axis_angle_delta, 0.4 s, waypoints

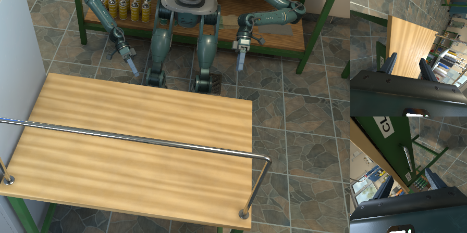R 438 -207 761, 67 57 -47, -57 -1 -82, 84. L 503 264 946, 76 -1 -65, 65 0 76, 60. Base. Camera 1798 41 2210, -61 -2 -79, -12 99 7

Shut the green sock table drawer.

right position: -1.6 -0.4 1.4; rotation: 0.73 0.02 0.69 1.0; gripper: 8.8
left position: 0.0 0.0 -0.1; rotation: 0.07 0.13 -0.99 0.2
base: 0.0 0.0 0.0
